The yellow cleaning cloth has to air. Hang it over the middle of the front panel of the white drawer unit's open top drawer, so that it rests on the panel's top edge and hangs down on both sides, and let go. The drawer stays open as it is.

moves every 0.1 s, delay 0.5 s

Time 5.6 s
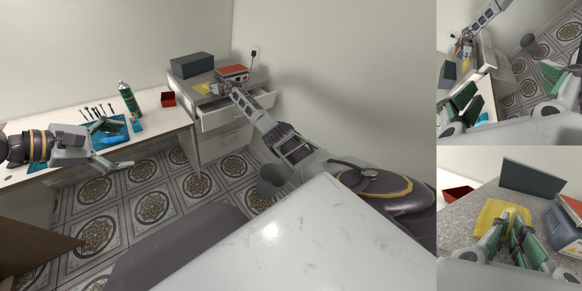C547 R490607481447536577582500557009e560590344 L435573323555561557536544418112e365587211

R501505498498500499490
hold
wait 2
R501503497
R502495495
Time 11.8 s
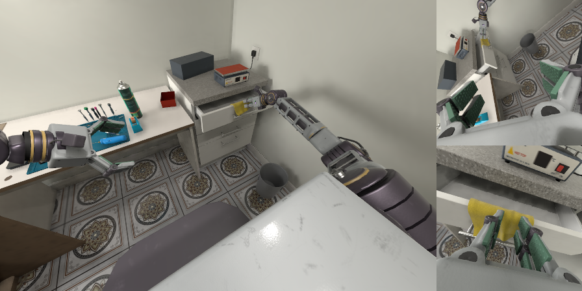C547 R551622459459556572587500549042e607592321 L435574323555561557536544418112e364587210

R513480475e521494483
R514479472e517502479
R514480470e511511477
R516478469e509514475
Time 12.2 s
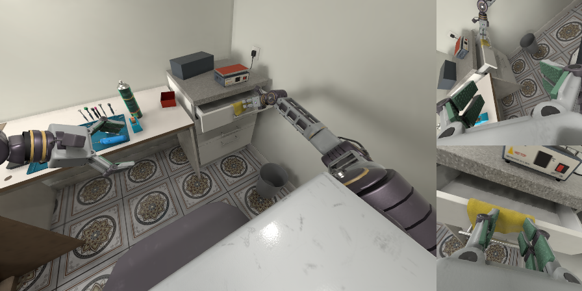C547 R551622458459556572587500549050e607592321 L435574323555561557536544418112e364587210

R515480472e509509478
R513483477
R508488485
R503494493
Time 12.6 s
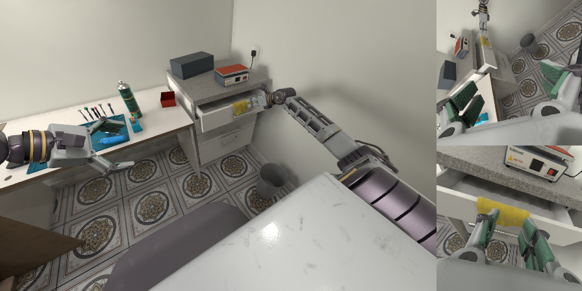C547 R557614448459556572587500549050e616590314 L435573323555561557536544418112e364587210

hold
hold
hold
hold
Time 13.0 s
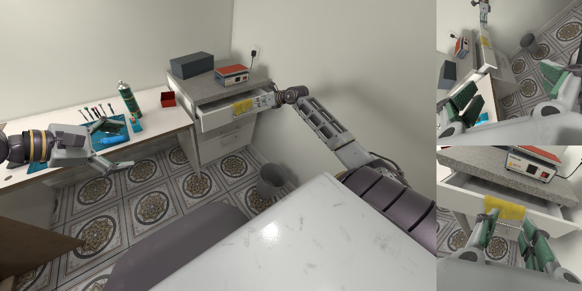C547 R563607438459556572587500549050e620594304 L435573323555561557536544418112e364587211

hold
hold
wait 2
R499498498
hold
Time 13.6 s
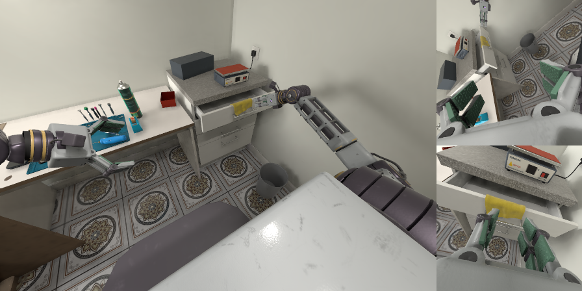C547 R563606437459556572587500549050e621594303 L435573323555561557536544418112e364587211

hold
hold
hold
hold
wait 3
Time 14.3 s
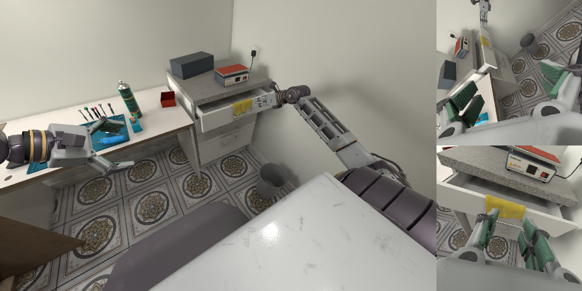C547 R563606437459556572587500549050e621594303 L435573323555561557536544418112e364587211

hold
hold
hold
hold
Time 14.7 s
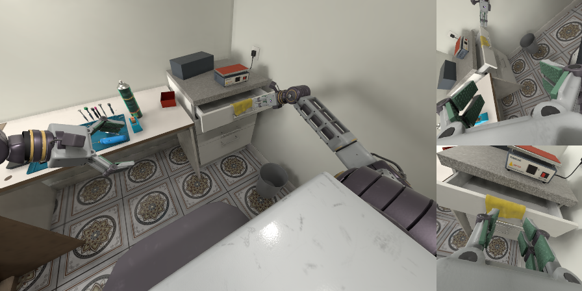C547 R563607437459556572587500549050e621594303 L435574323555561557536544418112e364587211

hold
